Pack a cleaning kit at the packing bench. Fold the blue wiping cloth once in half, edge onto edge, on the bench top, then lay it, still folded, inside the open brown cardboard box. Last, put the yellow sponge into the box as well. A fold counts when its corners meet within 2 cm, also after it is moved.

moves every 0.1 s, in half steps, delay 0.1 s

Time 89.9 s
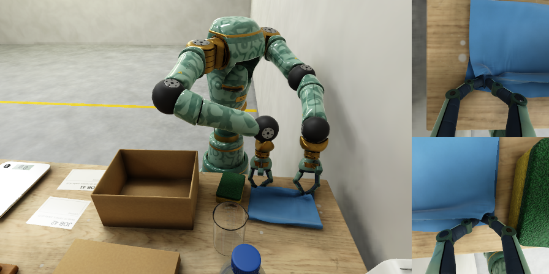C534 R534620366497598480402500517010t500487595i500508596e476559386 L566620361494592461401500517011t500514596i500492596e578568440

Rt500495501i500510500 Lt500503501i500490501
Rt500500499i500503500 Li500497500
R502494502t500500499i500501501 L499492506t500502500i500499500
R502480502t500499500 L499476506t500503500
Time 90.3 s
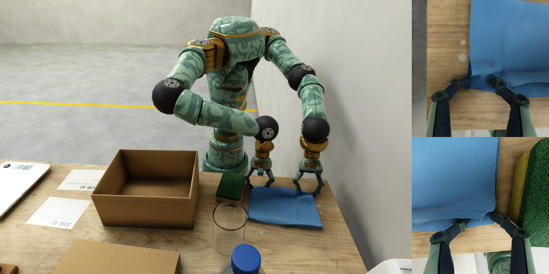C534 R534619366497598480402500517025t500482596i500518596e476559386 L566620361494592461401500517024t500517597i500482597e578568440

R500464502502500500500t500497500i500503500 L501458506t500504500i500497500e514490501
R500458498506500499500 L504438509504500501500
R504460491509500498500t500497500i500503500 L507420514508500500500t500503500
R505464487513500499500e511484496 L509408516511500498500
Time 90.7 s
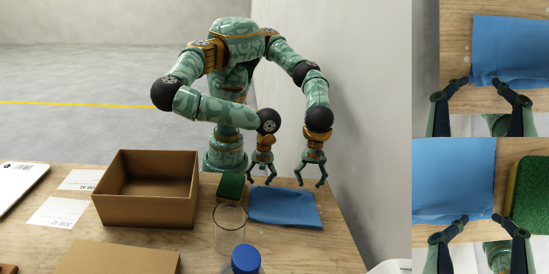C534 R535612365497599484402500517030t500479596i500520597e475556386 L567608362494593463401500517030t500521597i500479597e582563440

R506466483517500498500e511482496 L510404519513500499500t500501500i500499500
R506468483517500498500 L510404519515502499500
R505470485515500497500 L508412518515500499500
R504476491513500499500 L505430515511500498500
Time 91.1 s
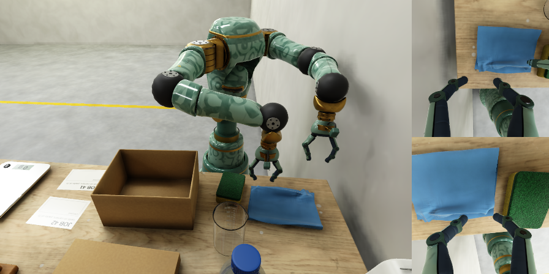C534 R536606361499600496402500517032t500478596i500521597e477553385 L569588365494596473402499517032t500522597i500479597e582551439

R501484494509500498500 L506454511506500499500
L504476509
hold
hold
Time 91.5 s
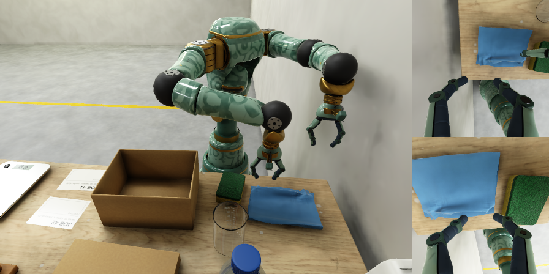C534 R536604360500600500402500517032t500478596i500521597e478553385 L570582366495597476402499518032t500522597i500479597e581548439

R501502506t500502500i500497500 L497514503t500497500i500502500
R502508511500498502500t500510500i500495500 L495532503498498500500t500495500i500505500
R501516516498498502500t500505500i500495500 L493552503494498499500t500495500
R502522521496498501500t500505500i500494500 L491568502492498500500t500495500i500505500
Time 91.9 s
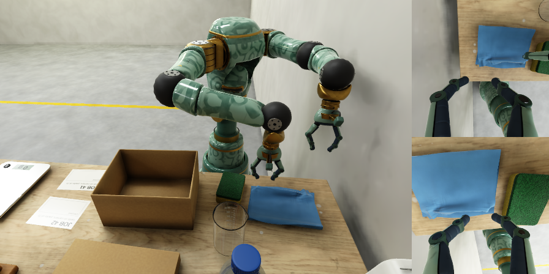C534 R536606362499600499401499516022t500485596i500518597e478554385 L569589365495596474401500517025t500518597i500482597e582551439

R501524523496498501500t500503500i500494500 L489576502492498500500t500495500i500505500
R501524523496496499500t500506498i500492497 L490576500494496501500t500496500i500505500
R501524523t500518492i500476487 L490576500494496501500t500495498i500507498
R501522523498498502500t500506498i500490496 L489572502494498501500t500485493i500521490
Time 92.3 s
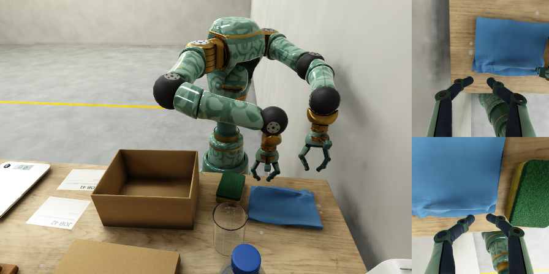C534 R537611366500600497401500514004t500492594i500507594e477556385 L566605364496595469401500514014t500513596i500488596e582560440

R502516519498498502500t500510496i500484492 L493558503494498501500t500494498i500507497
R501512515t500493504i500509505 L495540503t500490496i500514494
R500506508498500500500t500493503 L497520503498500500500t500507503i500491504
Lt500507503i500491504
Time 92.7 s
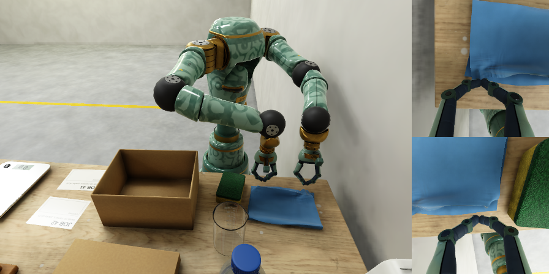C534 R537615368499600495401500514005t500491596i500507595e477557385 L565615364496594467401500514000t500506594i500497593e580566440

hold
hold
R500508502 L499506504498500500500
R500518500i500501500 L499516504496500501500
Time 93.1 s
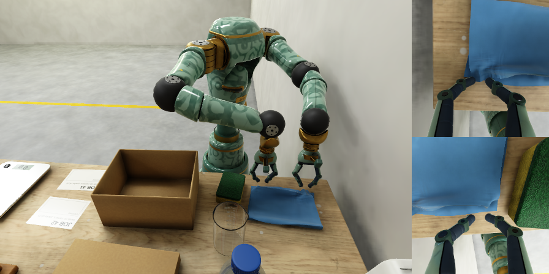C534 R537615368499600495401500514013t500488596i500511597e478557385 L565615363496594466401501514012t500512596i500488596e580566440

R500522500 L499522504
R502522500 L499520504498498502500
L499510504
R500502502 L501502504498500500500
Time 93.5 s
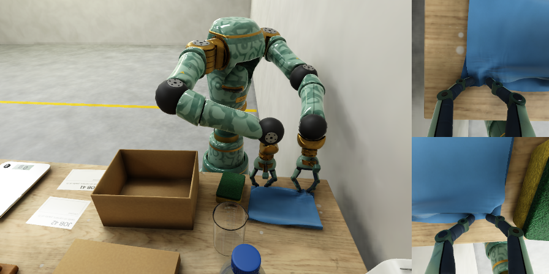C534 R537620367499600495401500514013t500488596i500512597e479559385 L565620363495593464401500513012t500512596i500488597e579568440

hold
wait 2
R500500502 L499500506
hold
hold
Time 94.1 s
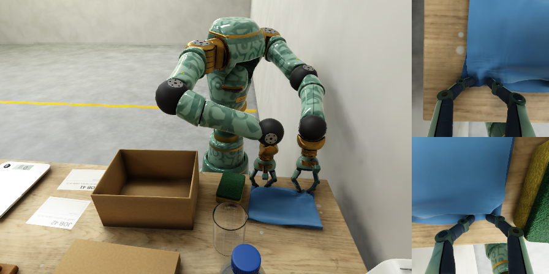C534 R537620367499600495401500514013t500488596i500512597e478559385 L565620363495593464401500513012t500512596i500488597e580568440

R501500504 L501500504
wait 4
Li500500501
R500500502
hold
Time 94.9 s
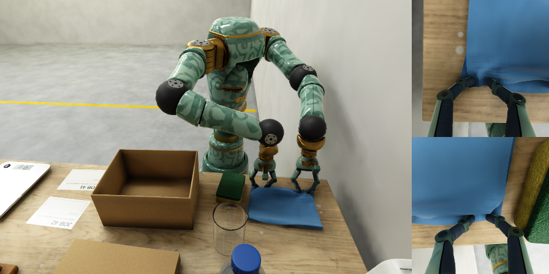C534 R537620367499600495401500514013t500488596i500512597e479559385 L565620363495593464401500513012t500512596i500489597e579568440

Rt500498500i500503500 Lt500503500i500497500
R497500503500504500500t500497500 L503500505500504500500
R495500505500506500500t500495500i500506500 L503500503500506498500t500505500i500494500
R495500505498506500500t500494501i500506501 L503498503t500505501
R495500505498506500500t500493501i500508501 L503500505498504498500t500507501i500492501
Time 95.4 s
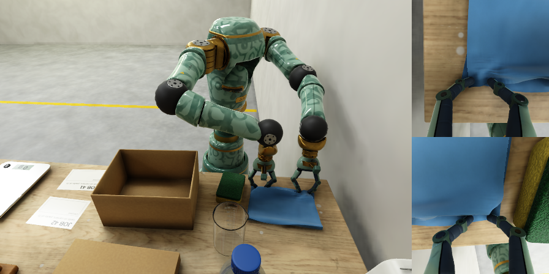C534 R536620368499600495401500517019t500485596i500515596e478559385 L566620363495593464401501516018t500515596i500486596e579568440

R495500505500508500500t500493501i500508501 L505500505498506498500i500493501
R495500505500508500500t500491500i500510501 L505500503500506498500t500508501i500491501
R495500505500506500500i500509501 L503500503500506498500t500507500
R497502503500504500500t500493500i500509501 L501500504t500506500i500499500
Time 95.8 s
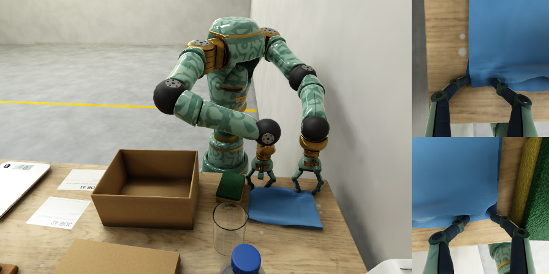C534 R535620368499600495402500522031t500477596i500519596e477559386 L567620363495593464402502520031t500520596i500478597e579568440

Rt500497500 L501500504t500501500i500503499
R499500504t500506499i500494499 Lt500489498i500518495
Rt500517496i500478493 Lt500497501i500503500
Rt500527490i500466481 Lt500488497i500517494
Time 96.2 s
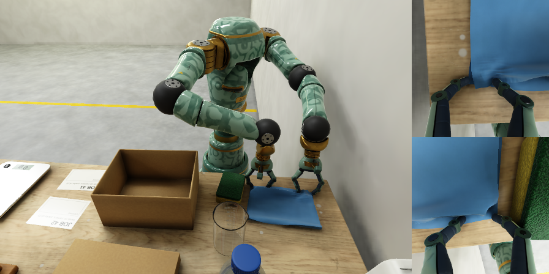C534 R535620368499600495403500523022t500481595i500514595e477559386 L567620362495593464402502520018t500517595i500487595e578568440

Rt500527486i500466475 Lt500479491i500526485
Rt500489504i500518506 Lt500477488i500529481
Rt500485505i500524508 Lt500489496i500514494
Rt500483505i500528508 Lt500494498i500508498
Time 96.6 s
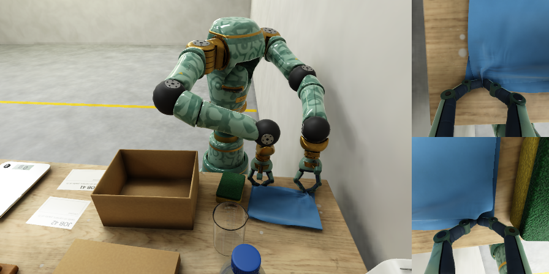C534 R535621368499600495403500523013t500486595i500510595e477559386 L567620362495593464402502520000t500507593i500498591e578569440

Rt500489502i500513502 Lt500497500i500504500
Rt500493501i500507501 Lt500498500i500501501
Lt500498500i500499501
Rt500498500i500501500 Lt500499501i500498502
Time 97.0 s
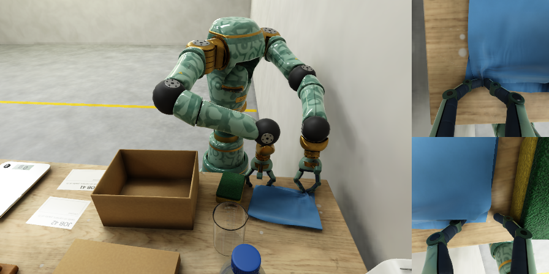C534 R535620368499600495403500523035t500476597i500522597e477559386 L567620362495593464402503520001t500508595i500496595e578568440

Rt500499500 Lt500500501i500498502
Rt500500501i500499500 Li500498502
Rt500501500
R500498502t500494500i500507500 Lt500492497i500511495
R500496502t500493499i500505500 Lt500480488i500527479
R500492500 L501496506t500472474i500534458
R500494498t500499500 Lt500470470i500535451
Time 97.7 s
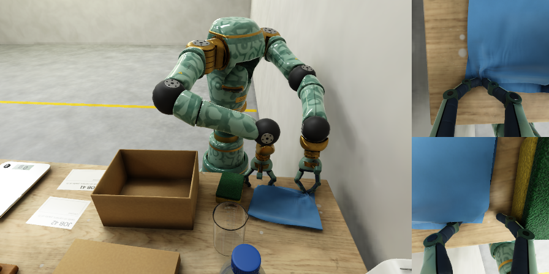C534 R535620368499600495403500523045t500471596i500526597e477559386 L567620362495593464402502520000t500505595i500496595e579568440

R499496496t500502500
R497498493t500503500 Li500535452
R497494493 Lt500477477i500533454
R497488497
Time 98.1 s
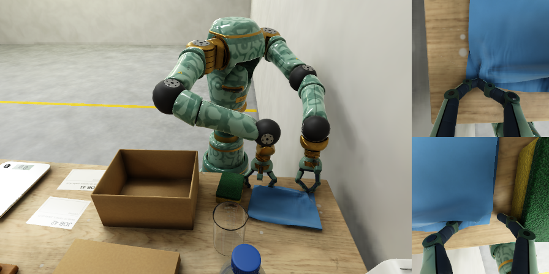C534 R535619366499600495403500523043t500473596i500526597e477559386 L567620363495593464402503520000t500500591i500497594e579568440

R496486501 Lt500505505i500501503
R497490503
Li500503502
Lt500499502i500505500
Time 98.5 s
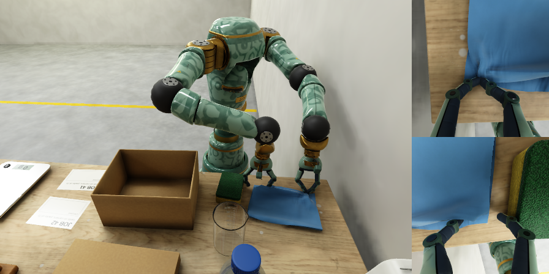C534 R534617366499600495403500523043t500473596i500526597e476558386 L567620363495593464402503520000t500505596i500497597e579568440

L501498504t500496500i500506499
Lt500495500i500505499
Lt500493499
hold
Lt500485491i500523485
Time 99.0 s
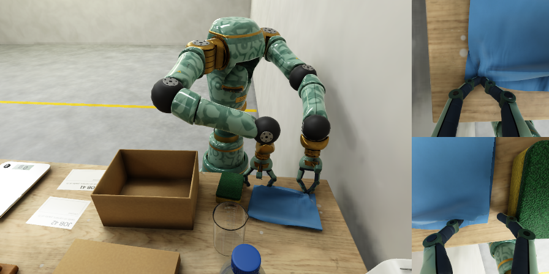C534 R534618366499600495403500523043t500473596i500526597e476558386 L567619363495593464402503520000t500503598i500497599e579568440

Lt500473478i500537463
Lt500478482i500533469
L499502506t500491492i500521485
L501502504t500508501i500501496
Rt500501500i500499500 L505502505t500520502i500484498
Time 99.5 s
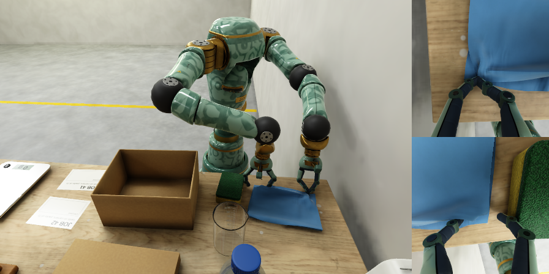C534 R534618366499600495403500523043t500473596i500526597e476558386 L567619363495593464402503520000t500501594i500497598e579568440

R500496508496498501500t500504500i500494499 L505496505t500512502i500488499
R504494517489494502500t500509499i500486498 L503486505t500515501i500479500
R508494528479492504500t500506499i500491498 L501476506t500507500i500488500
R508494537470490506500t500501500i500501500 L500468508t500507500
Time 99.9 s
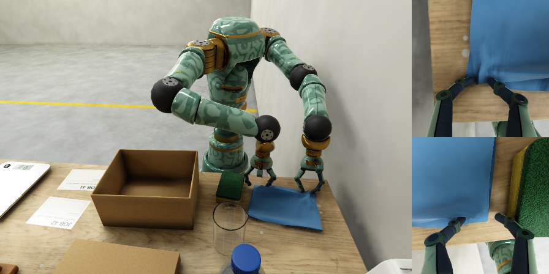C534 R535617368498599489402500520029t500479596i500519596e476558386 L568618362495593464402502520025t500518597i500482597e580567440

R510494539464490507500i500505501 L500468508502498500500t500506500i500494500
R508498537459494508500t500499501i500504502 L498472508t500502500i500499500
R505500534456496507500i500501501 L496476509502496500500t500504500i500496500
R503502531456498507500i500499500 L498478510502496500500t500501500i500499500
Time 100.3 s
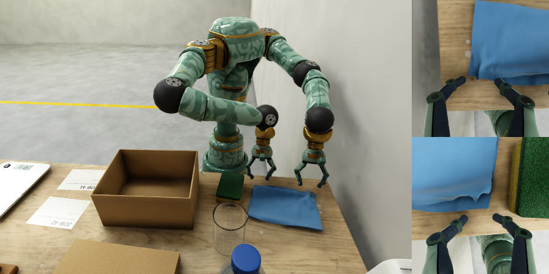C534 R536617374494593463401500515032t500479596i500521597e479559385 L567612363495594465402502519037t500524597i500476596e582564440

R506502528456500507500t500504499i500494499 L498482510504496501500t500504500i500497500
R506502528456500507500t500501500i500499500 L498482510504496501500
R505502526456500505500t500504499i500495499 L498482510504496501500t500502500
R503502525460500506500t500500501i500500501e558510498 L498484510504496501500
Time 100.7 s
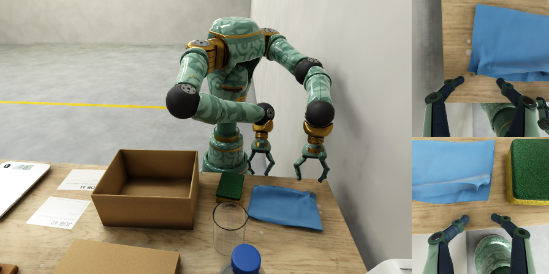C534 R537617379491575435401500514027t500481596i500518596e488563384 L567609364496594468401501516043t500527597i500474596e583562440

R502502521466500505500e558500498 L496488509502496500500
R503502515474500505500i500501500e547500500 L498490508
R502502509485500503500i500501500e528504502 L501494506502498500500
R499498504494500501500e512498501
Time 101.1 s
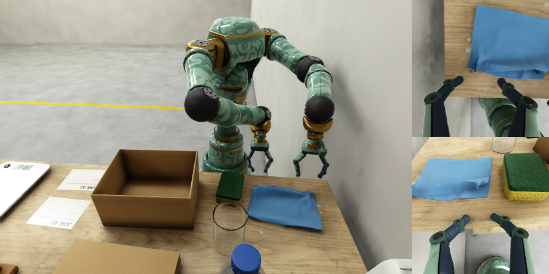C534 R538617383489558420401500514026t500481597i500518597e498564384 L567607365496595469401501514043t500528597i500473596e583561440

hold
hold
R501498504 L501498504498500502500t500499500i500501500
L502506500494500501500t500488500i500511500
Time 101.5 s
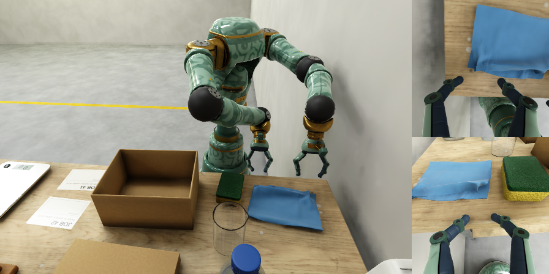C534 R538617383489557419401500514027t500481597i500518597e498563384 L567607365496595470401500514043t500528597i500473596e583561440

L503518495489500502500t500488498i500517497
L504530489485500503500t500497500i500504500
L505538485483500502500t500497500i500504501
L504536489485500501500t500485495i500519493
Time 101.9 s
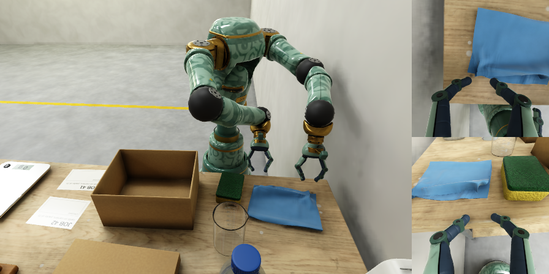C534 R538617383489557419401500514027t500481597i500518597e498563384 L567612362494592462401500514024t500519596i500484596e583565441

L503532495490500500500t500497500i500502500
L502528500t500489496i500516493
L501522504498500502500t500506502i500491503
L499512506t500505502
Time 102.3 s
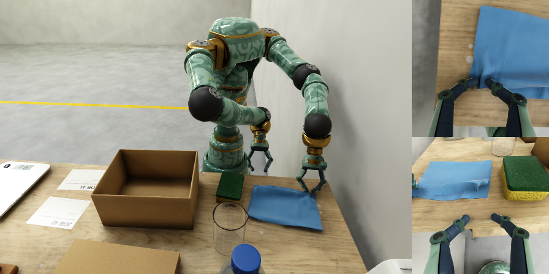C534 R538617383489557419401500514027t500481597i500518597e498563384 L568619360494590456401500513003t500509594i500495593e582569441

hold
L499498504
hold
hold
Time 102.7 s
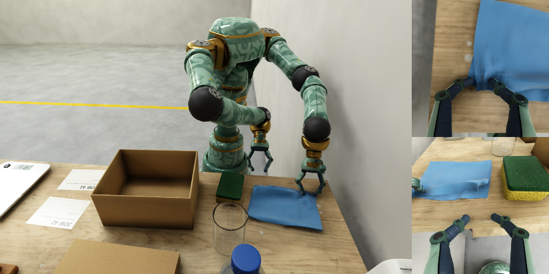C534 R538617383489557419401500514027t500481597i500518597e498563384 L568620360494590456401500514019t500515596i500485596e581569441

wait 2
L501500504
hold
L499500506
hold
L501500504
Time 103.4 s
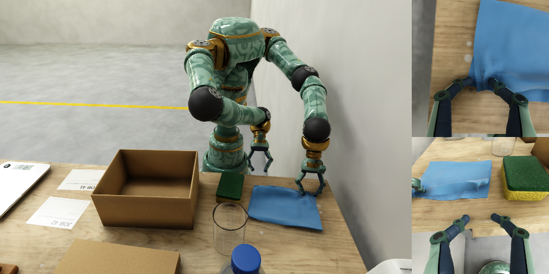C534 R538617383489557419401500514027t500481597i500518597e498563384 L568620360494590456401500514019t500515596i500485597e581570441

hold
Lt500501500
hold
Lt500501500
hold
L499502506
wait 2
Lt500502501
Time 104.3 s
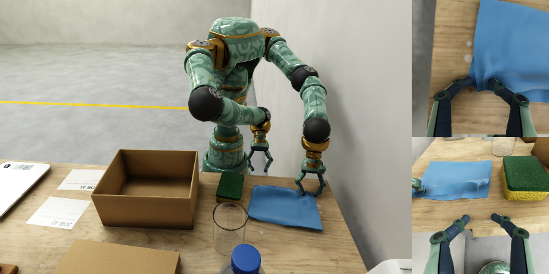C534 R538617383489557419401500514027t500481597i500518597e498563384 L568620360494589456401500514019t500515596i500485597e581570441

L501502506
Li500500501
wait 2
Lt500496500i500505500
hold
Lt500495500i500505500
Lt500496500i500505500
Lt500496500i500505500
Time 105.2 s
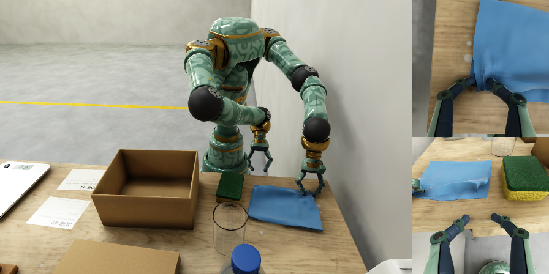C534 R538617383489557419401500514027t500481597i500518597e498563384 L568620360494589456401500514012t500512596i500489597e581570441

Lt500496500i500505500
Lt500496500i500505500
Lt500496500i500505500
Lt500496500i500505500
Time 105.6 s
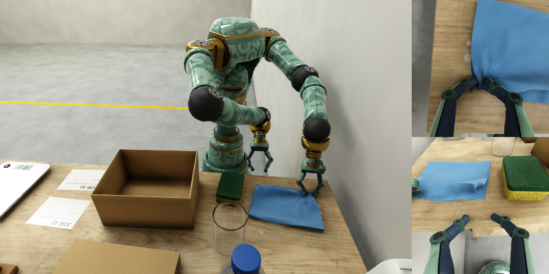C534 R538617383489557419401500514027t500481597i500518597e498563384 L568620361494589456401500514003t500508596i500494597e581570441

L501504504t500501500i500506500
hold
L499504504i500507500
Li500507499
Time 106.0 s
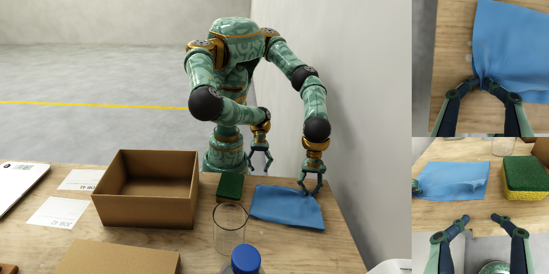C534 R538617383489557419401500514027t500481597i500518597e498563384 L568620360494589456401500513002t500509596i500496598e581570441

L497502505t500491497i500513493
Lt500476485i500531472
Lt500467470i500536447
Lt500466465i500535440
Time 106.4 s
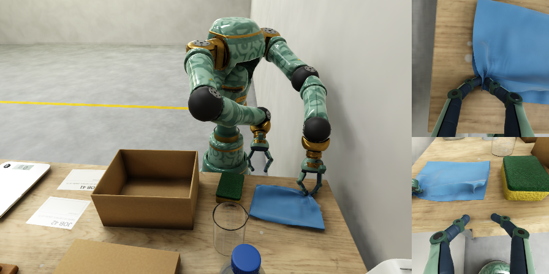C534 R538617383489558419401500514027t500481597i500518597e498563384 L568620360494589456401500514000t500509596i500498597e581570441

Lt500466466i500536441
Lt500467467i500536442
Lt500467469i500537444
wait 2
L501496504t500468471i500537448
L501494504t500477485i500531471
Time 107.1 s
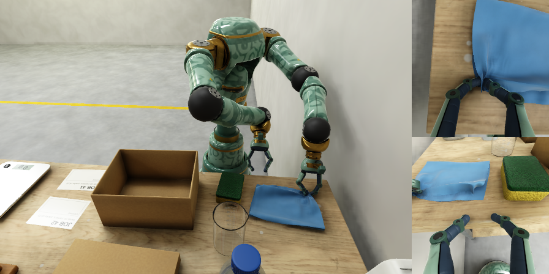C534 R538617383489557419401500514027t500481597i500518597e498563384 L568620360494590456401500514000t500508595i500497596e581570441

Lt500495498i500511492
R500498502t500497500i500503500 L499494506t500505502i500490501
R501492496506500499500 L499490506t500511501i500483500
R501484488516500499500 L501486504t500508502i500486501
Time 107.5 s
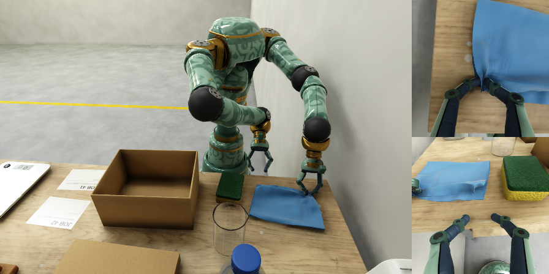C534 R538617382489558419401500514029t500480597i500520597e497563384 L568620361494590456401500513005t500510596i500494596e582569441

R500474480527500498500 L499478504t500509500i500488500
R502468474536500495500 L499468506i500494500
R502466470542500493500 L501458506502500498500i500496500
R503468468545502491500 L503446505502502498500t500503500i500496500
